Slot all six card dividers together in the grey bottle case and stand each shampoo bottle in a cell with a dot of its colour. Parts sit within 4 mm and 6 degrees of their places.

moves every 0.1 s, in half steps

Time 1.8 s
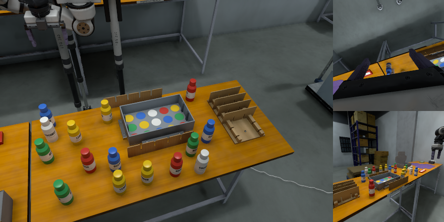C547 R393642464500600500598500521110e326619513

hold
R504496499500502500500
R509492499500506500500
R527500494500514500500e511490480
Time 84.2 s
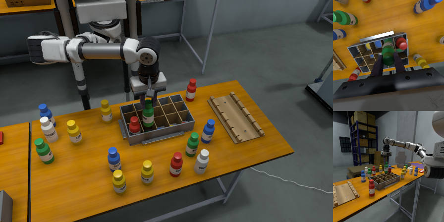C547 R493662403499600500406499465028e407619422

R500548500
R500560500
R500562500
R500552500
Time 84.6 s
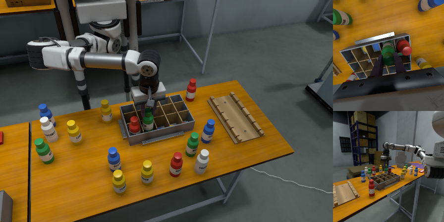C547 R493672403499600500406499465028e406623421

R500538500
R500524500
R500516500
R500508500
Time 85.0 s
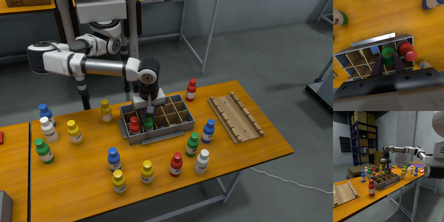C547 R493679403499600500406499465028e405626420

hold
R500502500
hold
hold
R500500500
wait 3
R500500500500500500512
R500502500
hold
hold
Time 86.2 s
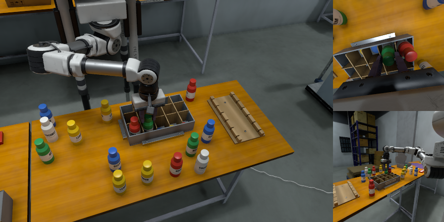C547 R493680403499600500406499465040e405626420

hold
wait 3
R500490500
R500476500
R499454497
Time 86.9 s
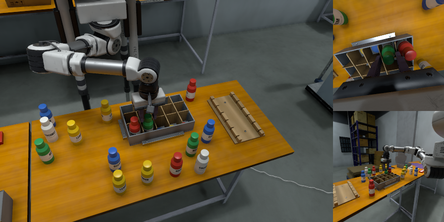C547 R493678403499600500406499465040e405625420

R494440492500500500508
R481446475
R468464456
R454482435
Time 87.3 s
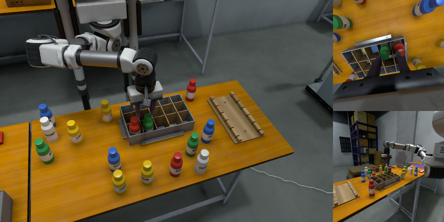C547 R489667398499600500406499465047e404621422

R446494420
R440500413
R440502413
R441500416500500500500
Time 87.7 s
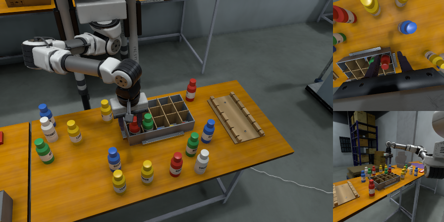C547 R478667381499600501406500465048e400624423

R443500417
R451504430
R461508445
R476516465
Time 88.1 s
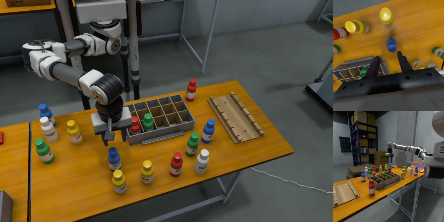C547 R467667366499600501406500465048e400627422

R488520484
R497514495
hold
hold
hold
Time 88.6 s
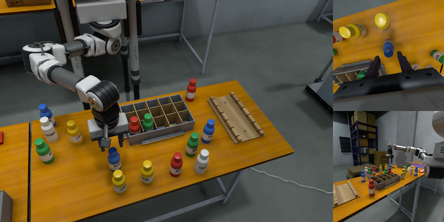C547 R466670364499600501406499465048e399628422

hold
R500512500
R499526502
R499540502
R500546500
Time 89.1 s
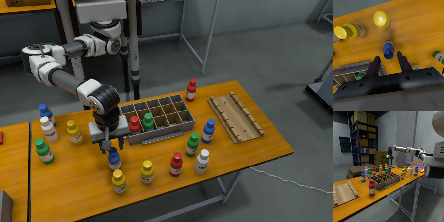C547 R466675364499600501406499465048e398630422

R500538500
R500526500
R500514500
hold
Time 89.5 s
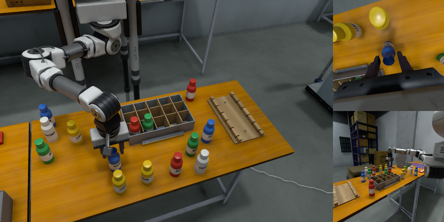C547 R466681364499600501406499465048e398633421

R500500500
R500498500500500500474
hold
hold
hold
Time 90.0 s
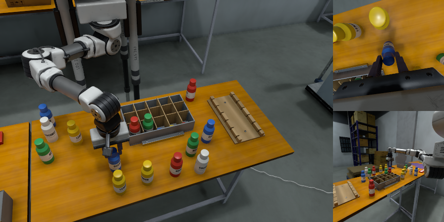C547 R466681364499600501406499465029e398633421

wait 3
R500500500500500500494
hold
hold
R500488500
R501470503
R509442511
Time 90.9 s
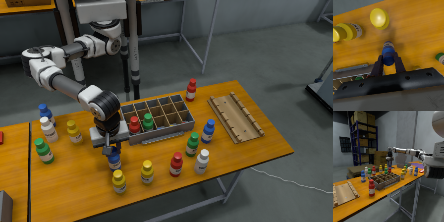C547 R466679364499600501406500465028e398632422

R519420521
R535412536
R548416553
R559428565e525466502
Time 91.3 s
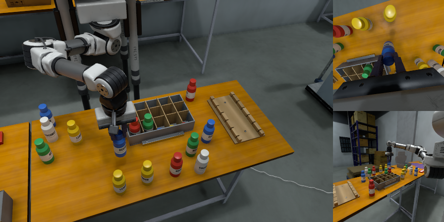C547 R472661371499600500406499465028e402623423

R565438571e527470500
R569446574e531466502
R570446575
R570444575
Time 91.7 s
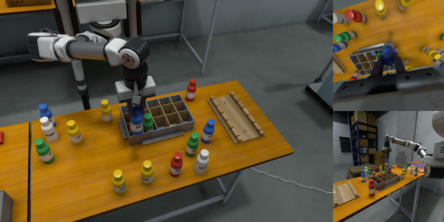C547 R486649386499600500406499465028e408615423

R569446574501500498500
R567458574
R565474571e545488491
R554510559e536518478
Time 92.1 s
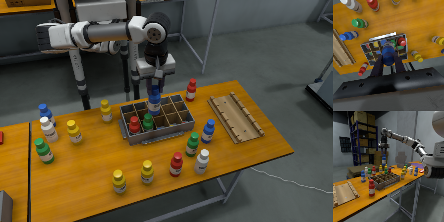C547 R500640402500600500406500466028e417609423

R540548540e521532475
R520576521e502536480
R508584509
R502568501
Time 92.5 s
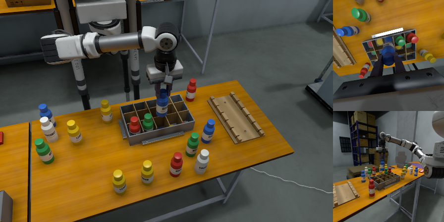C547 R506654408500600500406500465028e419616419

R501544498
R498520499
hold
hold
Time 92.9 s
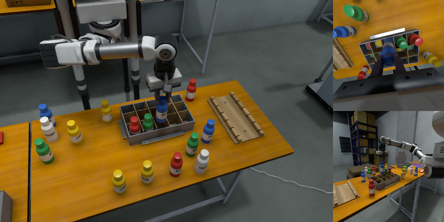C547 R506660408500600501406500465028e418619418

hold
hold
R500508500
R501522498
R501538498
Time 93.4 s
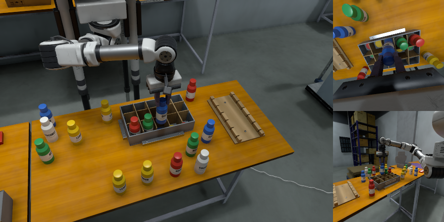C547 R506662408500600501406500465028e418620418

R500548500
R500558500
R500562500
R500552500
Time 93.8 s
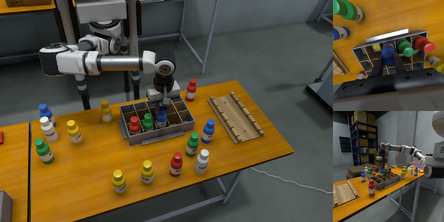C547 R506675408500600501406500465028e417624416

R500538500
R499524502
R499518502
hold
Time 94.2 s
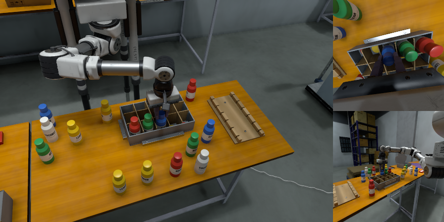C547 R506680408500600501406500465028e416627415

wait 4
R500500500
hold
hold
hold
R500500500500500500512
R500502500
hold
hold
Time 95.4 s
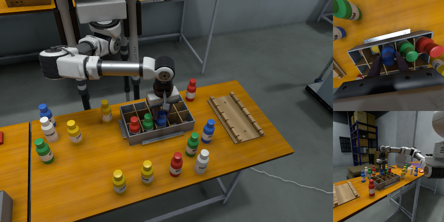C547 R506680408500600501406500465040e416627415

R503502499
hold
R500500500
hold
hold
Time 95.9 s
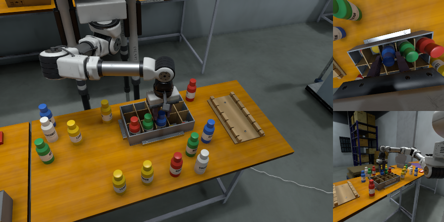C547 R506680408500600501406500465040e416627415

hold
R500488500
R501470498
R498446493
R495432482500500500508
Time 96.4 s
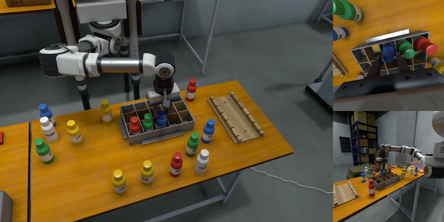C547 R506674407500600501406500465040e417625416

R492440453
R486462424
R482484404
R480498393
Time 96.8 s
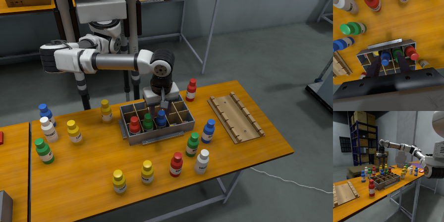C547 R504665396500600501406500465044e418622416

R479504388
R479506388
R479506388
R478506390
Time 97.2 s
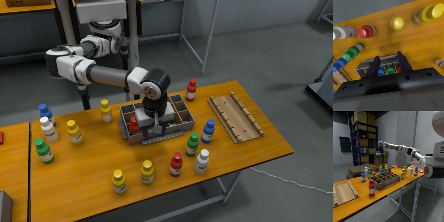C547 R499666370500600501406500465048e423625414

R483508402
R486512420
R491520449
R495524475
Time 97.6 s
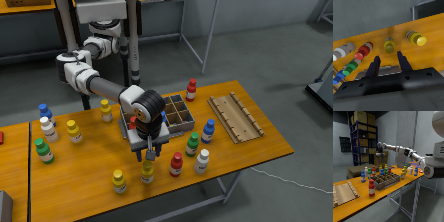C547 R496668353500600501406500465048e430628412

R501516492
hold
hold
hold
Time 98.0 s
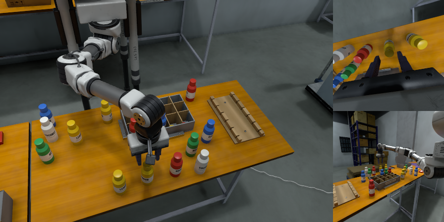C547 R496670352500600501406500465048e430629411

hold
R498512499
R498524499
R498540499
R498546499
